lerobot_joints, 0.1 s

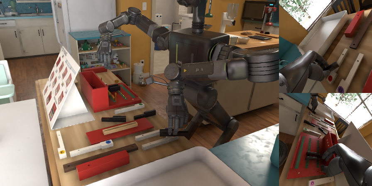R joints -10 112 14 115 131 -48 -36, 398 -302 1024, 0 0 -100, 57 82 0, 19, tips 15 30 124, 23 64 126, 6 64 125, -10 40 66, -21 39 60. L joints 113 53 -117 125 63 -96 127, 430 284 927, 1 0 -100, -57 -82 0, 7, tips 15 -36 125, 21 -58 126, 4 -58 125, -10 -40 66, -21 -39 59. Torso joints 263. Base. Camera 940 802 1416, -52 -75 -42, -82 57 1
{"right_j1.pos": -9.9, "right_j2.pos": 112.4, "right_j3.pos": 14.3, "right_j4.pos": 115.0, "right_j5.pos": 130.7, "right_j6.pos": -48.4, "right_j7.pos": -35.9, "right_grip.pos": 20, "right_thumb_x.pos": 15.3, "right_thumb_y.pos": 30.2, "right_thumb_z.pos": 124.1, "right_index_x.pos": 23.3, "right_index_y.pos": 63.8, "right_index_z.pos": 125.7, "right_middle_x.pos": 5.9, "right_middle_y.pos": 64.3, "right_middle_z.pos": 125.5, "right_ring_x.pos": -9.6, "right_ring_y.pos": 40.2, "right_ring_z.pos": 65.8, "right_little_x.pos": -20.6, "right_little_y.pos": 39.0, "right_little_z.pos": 59.6, "left_j1.pos": 113.0, "left_j2.pos": 52.8, "left_j3.pos": -116.6, "left_j4.pos": 124.8, "left_j5.pos": 63.0, "left_j6.pos": -96.1, "left_j7.pos": 126.9, "left_grip.pos": 7, "left_thumb_x.pos": 14.9, "left_thumb_y.pos": -36.0, "left_thumb_z.pos": 124.8, "left_index_x.pos": 20.9, "left_index_y.pos": -58.0, "left_index_z.pos": 126.2, "left_middle_x.pos": 4.3, "left_middle_y.pos": -58.1, "left_middle_z.pos": 125.1, "left_ring_x.pos": -10.0, "left_ring_y.pos": -40.3, "left_ring_z.pos": 66.1, "left_little_x.pos": -21.0, "left_little_y.pos": -38.7, "left_little_z.pos": 59.5, "t1.pos": 262.6, "forward.pos": 0.0, "left.pos": 0.0, "turn_left.pos": 0.0}

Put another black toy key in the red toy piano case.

{"right_j1.pos": -9.6, "right_j2.pos": 112.4, "right_j3.pos": 14.3, "right_j4.pos": 115.0, "right_j5.pos": 130.7, "right_j6.pos": -48.5, "right_j7.pos": -35.8, "right_grip.pos": 20, "right_thumb_x.pos": 15.2, "right_thumb_y.pos": 30.0, "right_thumb_z.pos": 124.1, "right_index_x.pos": 23.3, "right_index_y.pos": 63.7, "right_index_z.pos": 125.7, "right_middle_x.pos": 6.0, "right_middle_y.pos": 64.3, "right_middle_z.pos": 125.4, "right_ring_x.pos": -9.6, "right_ring_y.pos": 40.2, "right_ring_z.pos": 65.5, "right_little_x.pos": -21.1, "right_little_y.pos": 38.9, "right_little_z.pos": 60.0, "left_j1.pos": 114.8, "left_j2.pos": 53.1, "left_j3.pos": -115.4, "left_j4.pos": 130.1, "left_j5.pos": 60.8, "left_j6.pos": -92.2, "left_j7.pos": 118.3, "left_grip.pos": 0, "left_thumb_x.pos": 15.4, "left_thumb_y.pos": -52.4, "left_thumb_z.pos": 119.3, "left_index_x.pos": 20.8, "left_index_y.pos": -48.0, "left_index_z.pos": 123.0, "left_middle_x.pos": 3.8, "left_middle_y.pos": -51.4, "left_middle_z.pos": 122.3, "left_ring_x.pos": -10.2, "left_ring_y.pos": -40.7, "left_ring_z.pos": 66.0, "left_little_x.pos": -20.7, "left_little_y.pos": -38.6, "left_little_z.pos": 59.3, "t1.pos": 261.9, "forward.pos": 0.0, "left.pos": 0.0, "turn_left.pos": 0.0}
